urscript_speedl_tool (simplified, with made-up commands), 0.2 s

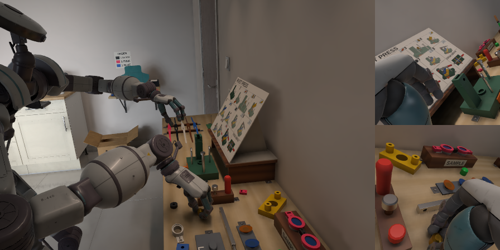R 7 557 772, 11 98 14, 77 0 -63, 12, tips 21 39 154, 34 72 155, 9 72 154. L -87 403 1308, 39 87 -30, -69 49 53, 54, tips 22 -21 153, 34 -95 155, 9 -95 154. Base. Camera 580, -2 31 95, 100 6 0

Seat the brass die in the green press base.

right: speedl(in_tool([0.000, 0.000, 0.000, 0.00, 0.00, 0.00]), a=5)
right: rq_move(255)
right: set_thumb([0.005, 0.034, -0.009])
right: set_index([-0.001, -0.011, -0.001])
right: set_middle([-0.005, -0.020, -0.006])
left: speedl(in_tool([0.000, 0.000, 0.000, 0.00, 0.00, 0.00]), a=5)
left: rq_move(140)
left: set_thumb([0.000, 0.000, 0.000])
left: set_index([0.000, 0.000, 0.000])
left: set_middle([0.000, 0.000, 0.000])
set_base([0.000, 0.000, 0.00])
